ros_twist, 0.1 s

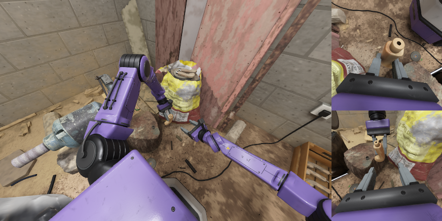R 472 226 401, 19 87 -46, 98 -12 18, 63. L 476 374 344, -3 -56 -83, -98 19 -9, 33. Camera 106 55 981, 47 46 -75, 70 -72 0

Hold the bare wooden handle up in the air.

right_twist: {linear: {x: -0.001, y: 0.209, z: -0.046}, angular: {x: 0.04, y: -0.05, z: -0.11}}
right_gripper: {position: 0.063}
left_twist: {linear: {x: 0.019, y: -0.031, z: 0.004}, angular: {x: -0.22, y: -0.03, z: 0.06}}
left_gripper: {position: 0.000}
